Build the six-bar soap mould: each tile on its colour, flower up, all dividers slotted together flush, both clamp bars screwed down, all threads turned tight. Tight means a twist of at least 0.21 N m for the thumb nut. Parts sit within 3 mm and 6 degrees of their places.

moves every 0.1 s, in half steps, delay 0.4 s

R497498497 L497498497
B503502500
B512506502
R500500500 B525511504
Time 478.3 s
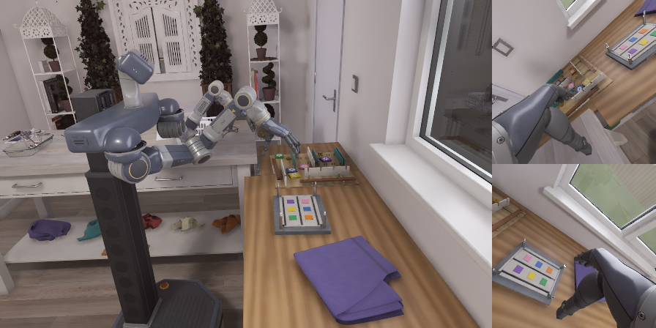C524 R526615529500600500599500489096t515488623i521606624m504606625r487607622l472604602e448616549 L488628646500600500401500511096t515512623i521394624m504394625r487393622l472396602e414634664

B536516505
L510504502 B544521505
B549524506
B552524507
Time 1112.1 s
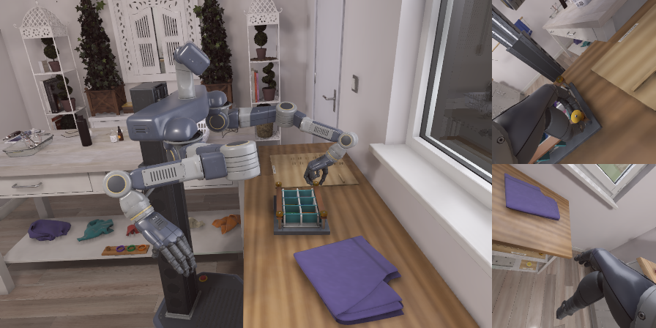C524 R447641419500600500590500457096t515488623i521606624m504606625r487607622l472604602e492584443 L568669572496600501599504487025t519474624i524434625m506435624r490457556l478458551e539601610

L497498503497400500500r500501504l500501503
L499498501499408499500t497501501r500502506l501501505e449490590
L499498501499442499500i500499500m501499500r500502505l501501504
Lr500501504
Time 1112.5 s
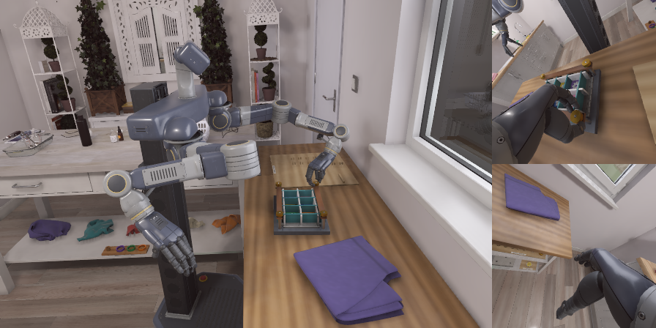C524 R447641419500600500590500457096t515488623i521606624m504606625r487607622l472604602e492583443 L568669573497600498582504558028t519475623i524432625m506432625r490457556l478458551e534603630

Ll500501502
Lr500500502
Ll500500501
hold
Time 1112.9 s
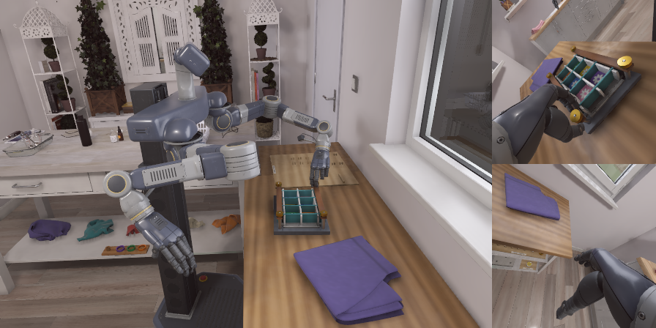C524 R446641420500600500590500457096t515488623i521606624m504606625r487607622l472604602e492584443 L568668573499600496532504595032t516477625i524430626m506430625r490460564l479461558e525600648

Lt500494500i500505500m500505500
L499500501500504500500
L497502500499514501500t500494500i500506500m500505500
L497502500499528501500i499503500
L500500500500544500500t501487496i499506498m499506498r500500499l500500499e528506456
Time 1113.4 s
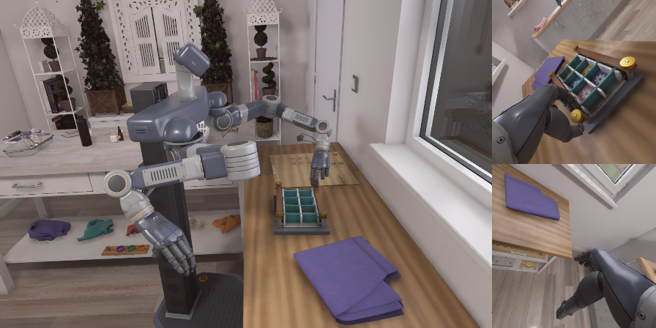C524 R447641420500600500590500457096t515488623i521606624m504606625r487607622l472604602e492584443 L568668573499600496532504595032t515477625i524430625m507430625r490460566l478461559e525601648

L500500500501560499500t502475490i498511496m499511495r500500497l501500497
L499500499501576499500t502468486i498515494m499514493e542506418
L496500498500592500500t499471488m500513494r500500497e545500397
L496498498500604500500t497470487i497516494m500513494r500500497l501500498
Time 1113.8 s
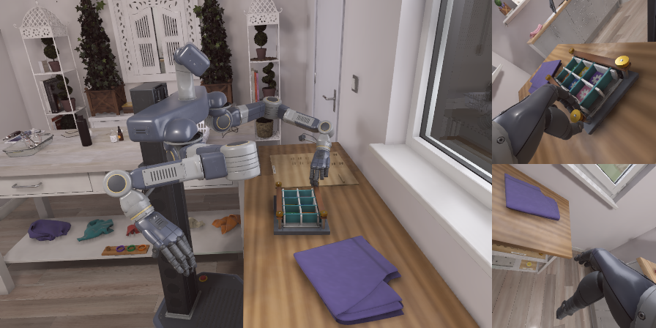C524 R447641420500600500590500457096t515488623i521606624m504606625r487607622l472604602e492584443 L568669573498600495542505591022t516472625i524436626m507434626r490460566l479461559e526602645

L493498501503608500500i497516494m501512495l500500498
L493498504503582500500t493471488m501510496r500500497l500500498e517494417
L494496505501540501500t490472488m501508497r500500497l500500498
Lt487473489m501506498l500499498
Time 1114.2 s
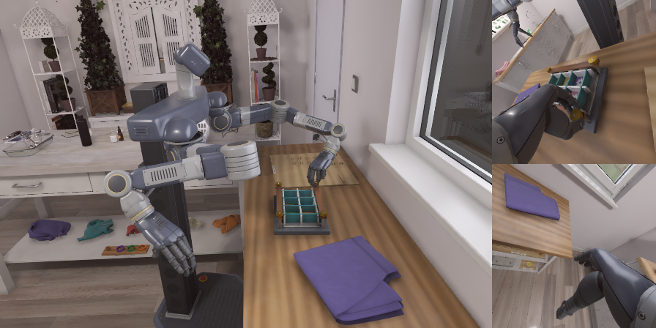C524 R447641420500600500590500457096t515488623i521606624m504606625r487607622l472604602e492584443 L569669573497600497584504554017t521468623i524436625m505437624r490460563l479461557e535603629

Lt486476490i499513496m501507497r500499497l500499498
Lt487478491i499511497
L497498500501514499500t486481492i499509497m501507496l500499499
L496498498501536499500t486482493i499508498m500507497r499499499l500499499
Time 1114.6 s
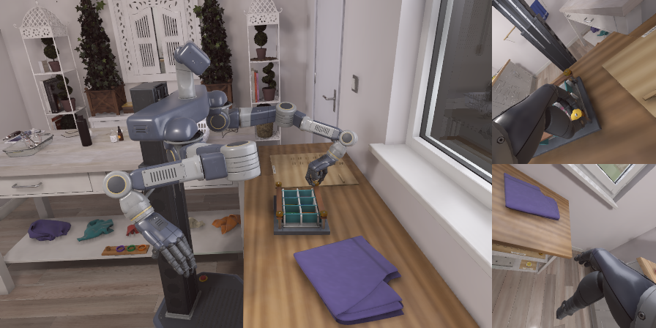C524 R447641419500600500590500457096t515488623i521606624m504606625r487607622l472604602e492584443 L568669572495600500600505500015t525468623i523437625m505439624r490460560l479461554e539602613

L496498496500538497500t487484494i499506498m500507497
L496498496499520499500t487483493m500509496r499499499l500499499
Lt488483493m500511496r500499499
Lt488482492m500511495
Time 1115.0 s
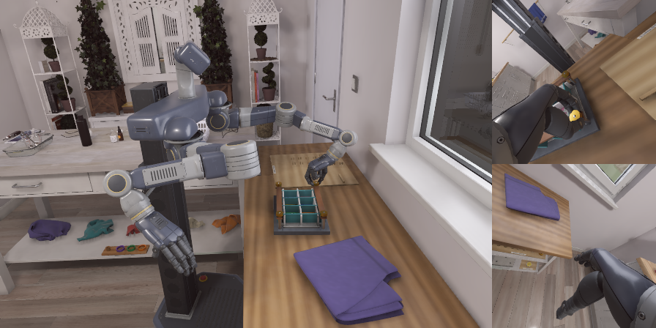C524 R447641420500600500590500457096t515488623i521606624m504606625r487607622l472604602e492584443 L568669573495600501600505492016t521468624i523439624m506436625r491459557l479459552e539602610

Lt488480491i500503499m500513495
L496498498500500500500r500499500
Lt488480491
Lm500513494
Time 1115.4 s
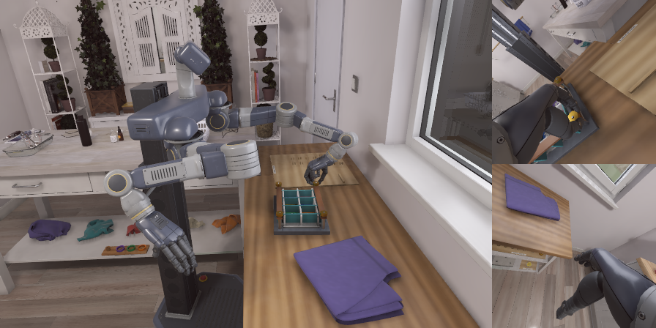C524 R447641420500600500590500457096t515488623i521606624m504606625r487607622l472604602e492584443 L569669574496600502598504479013t519467623i523442623m506435625r490458556l478458551e539601609

hold
Lt495484494i500501500m500512495
L493496490497494500500t495492497i500501500m499506498
L494496484497484500500t500501500i500499500m499500500
L494496484499476499500t499501500i500498500m499498500
L494498487499472499500t498502500i500497500m500497500
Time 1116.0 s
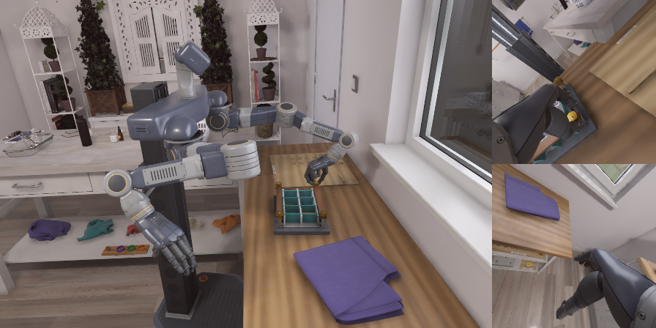C524 R447641420500600500590500457096t515488623i521606624m504606625r487607622l472604602e492584443 L569669575496600502598505480012t517466623i523443623m507435625r490457556l478458551e539602609

L495498491499476499500t497503500i500497500m500497500
L496496493497482500500t496509500i500490501m500492500r500501502l500501501
L496494493497488500500t495511500i500487501m500494500r500502506l501502505
L497492497t495511500i499487501r500501504l500501504
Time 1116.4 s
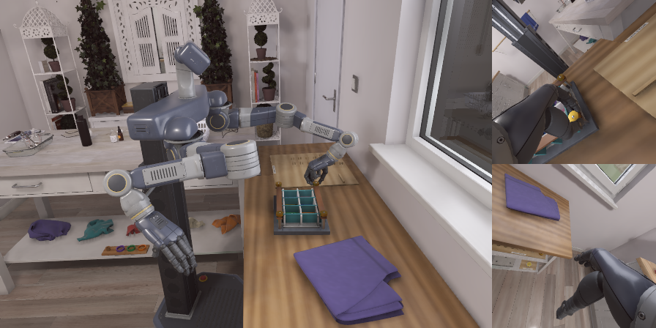C524 R447641420500600500590500457096t515488623i521606624m504606625r487607622l472604602e492584443 L568669574495600502599505490017t520469623i524441624m506433625r490457556l478458551e539602610

L498486504t498505500i500494500r500503504l501502504
L498480504t500500501i500499500r500502504l500501504
L498476504l501501504e501482499
L499474501
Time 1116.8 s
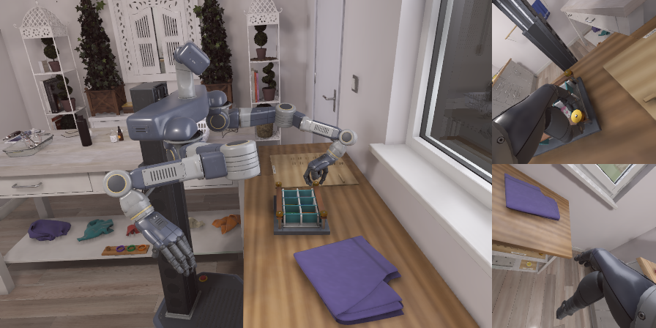C524 R447641419500600500590500457096t515488623i521606624m504606625r487607622l472604602e492584443 L568668572495600500600505504034t516477624i524431625m506426625r490458558l478459552e539603613

L499476501r500500502
L499480501r500499501l500500501
L497486503r500499501
L497492503
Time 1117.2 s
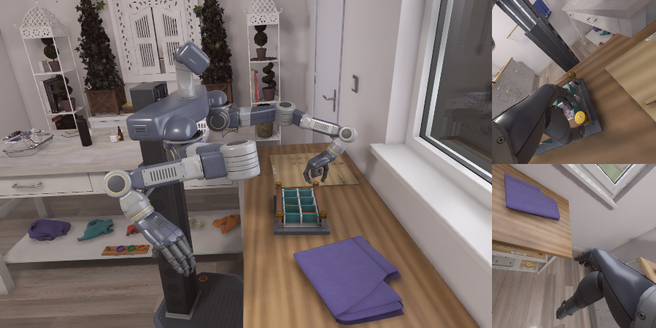C524 R447641419500600500590500457096t515488623i521606624m504606625r487607622l472604602e492584443 L568664572496600500600504504041t514481625i524425625m507425625r490461564l478461558e539600614

hold
L499498501
hold
hold
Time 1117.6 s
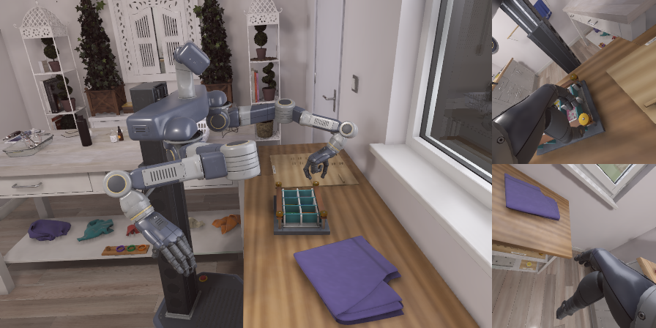C524 R447641419500600500590500457096t515488623i521606624m504606625r487607622l472604602e492584443 L568660572496600500600504504040t515481625i524425625m507425625r490460565l479461560e538598615

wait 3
L497500506
hold
hold
L498494504500492500500
L498490507500484500500
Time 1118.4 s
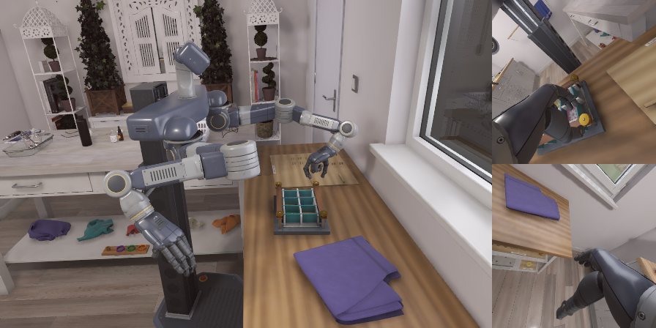C524 R447641419500600500590500457096t515488623i521606624m504606625r487607622l472604602e492583443 L568660572496600500600504504040t515481625i524425625m507425625r490460566l479461560e539598615

L497488514499474499500
L496488520500466497500
L496488528501460499500e486494553
L496488531500456500500e483492556
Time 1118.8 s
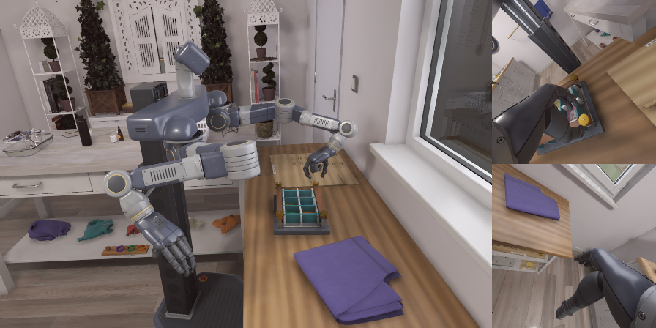C524 R447641419500600500590500457096t515488623i521606624m504606625r487607622l472604602e492583443 L568659573496600500600504507040t515481625i524425625m507425625r490460566l479461560e538598616

L497490532499454499500e477490561
L496490531499454499500
L496488531500454500500
L496490531500454500500
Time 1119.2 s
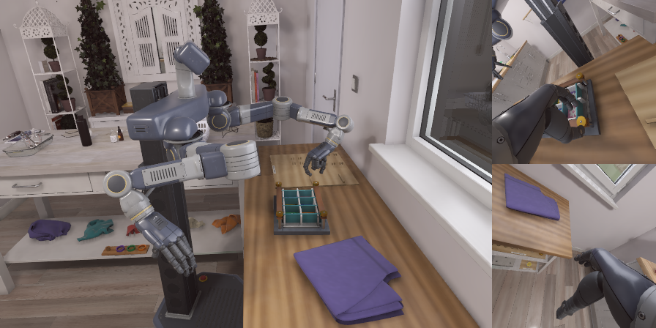C524 R447641419500600500590500457096t515488623i521606624m504606625r487607622l472604602e492583443 L568657576497600500595503531040t515481625i524425625m507425625r490460566l479461560e536597626

L497492530499452499500e463492558
L497492530499452499500
L497492532501454499500
L496492531501454499500
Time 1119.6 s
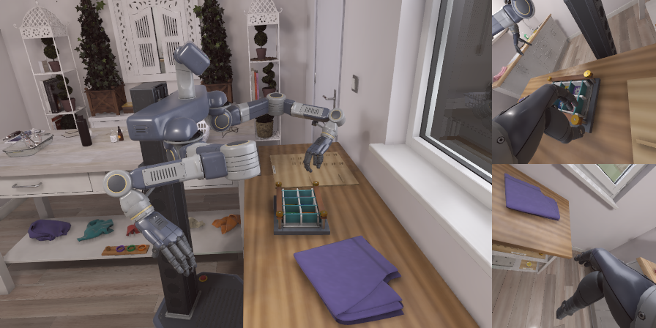C524 R447641420500600500590500457096t515488623i521606624m504606625r487607622l472604602e492584443 L567655583498600499578503562040t515481625i524425625m507425625r490460566l479461560e530596640

L496492531500454500500e453486546
L496492531500454500500e456484540
L496492531500454500500e451482539
L497492530500454500500
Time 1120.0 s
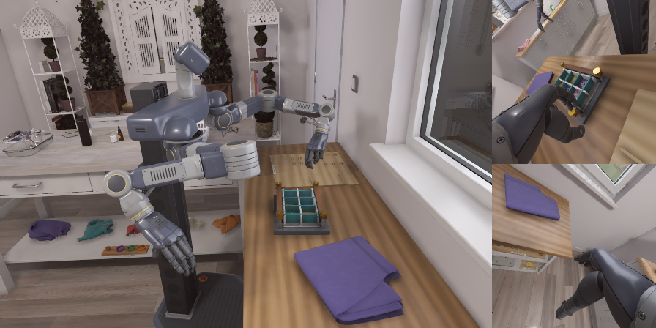C524 R447641420500600500590500457096t515488623i521606624m504606625r487607622l472604602e492584443 L567653590499600498551502586040t515481625i524425625m507425625r490460566l479461560e521594652

L496494531501454499500
L497492530501454499500
L496494531500454500500e454474523
L496494531500454500500
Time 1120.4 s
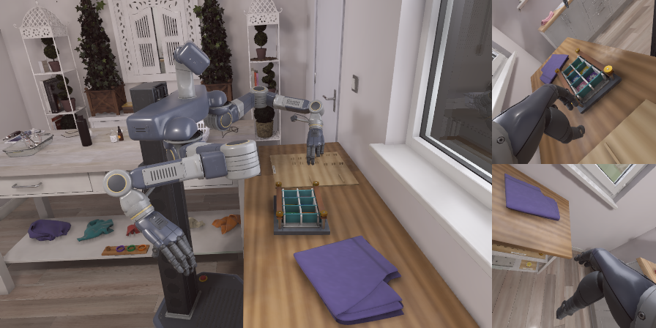C524 R447641420500600500590500457096t515488623i521606624m504606625r487607622l472604602e492584443 L566652597500600499513501599040t515481625i524425625m507425625r490460566l479461560e508590664

L496494531500454500500e455486519
L497496530501454499500e460490515
L497498527501458499500e463488512
L496498525500462500500e468496510
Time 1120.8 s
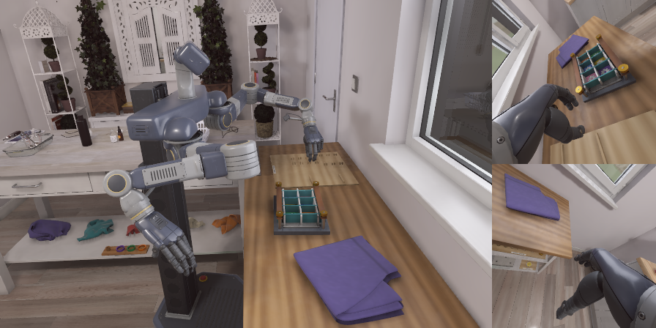C524 R447641420500600500590500457096t515488623i521606624m504606625r487607622l472604602e492583443 L566650603500600499482501598040t515481625i524425625m507425625r490460566l479461560e499586668

L498500521500470500500e476502509
L498502515500480500500e484504506
L498504507e496510504
L498504504500498500500e500514503
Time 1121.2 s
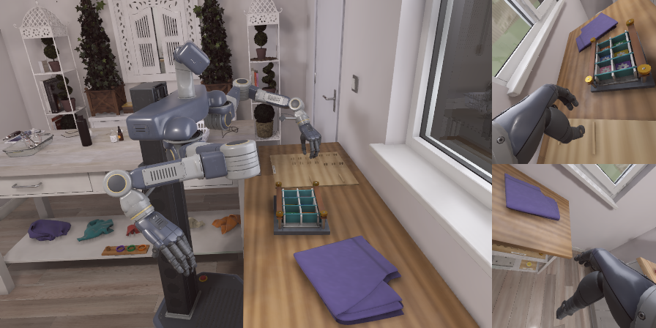C524 R447641420500600500590500457096t515488623i521606624m504606625r487607622l472604602e492584443 L566650610500600500446500584040t515481625i524425625m507425625r490460566l479461560e488583673

Le501510501
L499502501
hold
hold
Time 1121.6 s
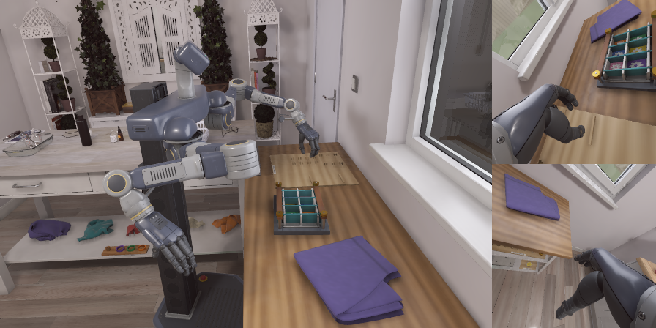C524 R447641420500600500590500457096t515488623i521606624m504606625r487607622l472604602e492584443 L566650613500600500436500577040t515481625i524425625m507425625r490460566l479461560e486584674

hold
hold
L497498500
hold
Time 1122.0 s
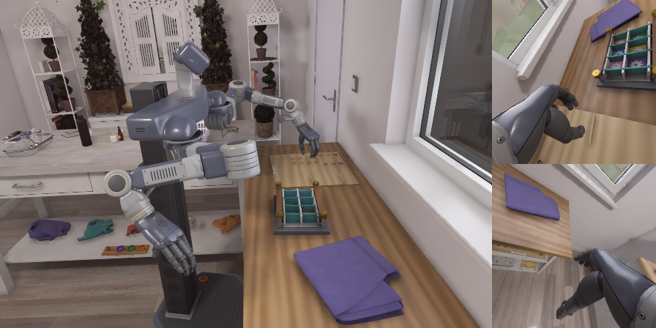C524 R447641420500600500590500457096t515488623i521606624m504606625r487607622l472604602e492584443 L566651613500600500436500577040t515481625i524425625m507425625r490460566l479461560e486585674

L499498499
hold
hold
hold
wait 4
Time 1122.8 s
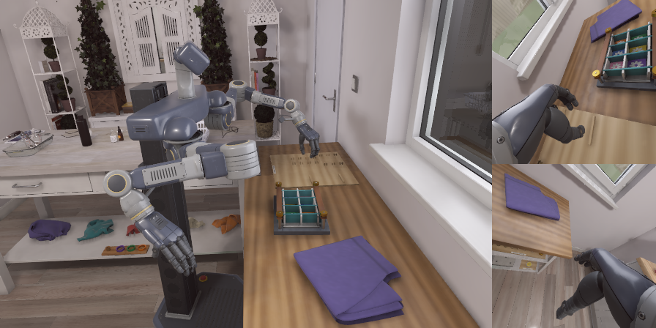C524 R447641420500600500590500457096t515488623i521606624m504606625r487607622l472604602e492584443 L566651613500600500436500577040t515481625i524425625m507425625r490460566l479461560e486585674

hold
hold
hold
hold
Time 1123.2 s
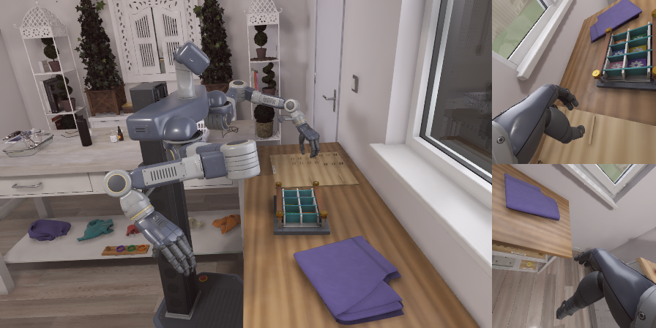C524 R447641420500600500590500457096t515488623i521606624m504606625r487607622l472604602e492584443 L566651613500600500436500577040t515481625i524425625m507425625r490460566l479461560e486585674

hold
hold
hold
hold
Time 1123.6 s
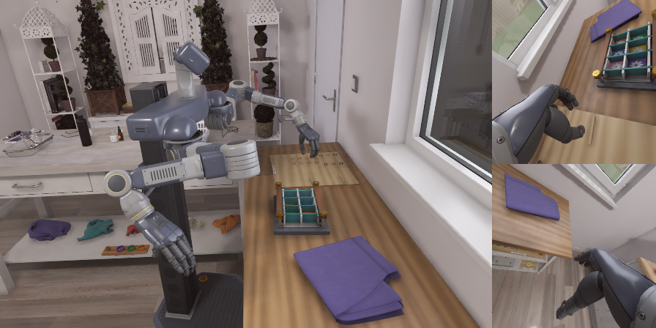C524 R447641420500600500590500457096t515488623i521606624m504606625r487607622l472604602e492584443 L566651613500600500436500577040t515481625i524425625m507425625r490460566l479461560e486585674

done
